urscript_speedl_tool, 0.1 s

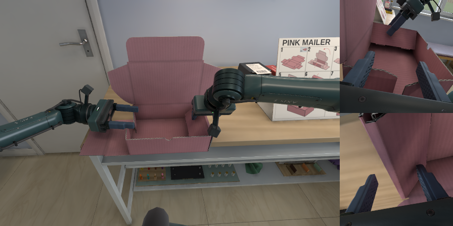R 118 354 407, -4 86 51, -100 -1 -6, 63. L -122 341 388, 100 8 -1, -1 2 -100, 67. Base. Head -4 40. Camera 421, 0 64 77, 100 0 0

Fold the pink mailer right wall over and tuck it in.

speedl(in_tool([0.031, 0.038, 0.053, 0.00, -0.14, 0.04]), a=5) # right
rq_move(112) # right
speedl(in_tool([0.000, 0.000, 0.000, 0.00, 0.00, 0.00]), a=5) # left
rq_move(97) # left
set_base([0.000, 0.000, 0.00])
set_head([0.00, 0.00])
